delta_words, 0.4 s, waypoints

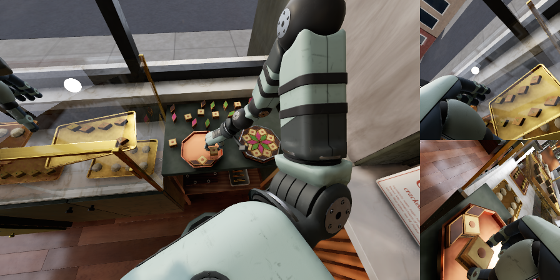R 16 565 306, 1 100 1, -100 1 -6, 18, tips 13 18 104, 13 60 106, 6 37 57, -9 34 51. L -352 223 209, 0 100 0, 50 0 -87, 81, tips 13 10 103, 18 -89 104, 3 -89 105, -11 -90 102. Base. Head -30 58. Camera 616, 0 85 53, 100 0 0

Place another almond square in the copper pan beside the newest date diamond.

R left 6 down 4 near 6 tipaway 0 close 14t500505499i501494499m500500500r500500500 L away 1 tipaway 0 B500499500 E500497
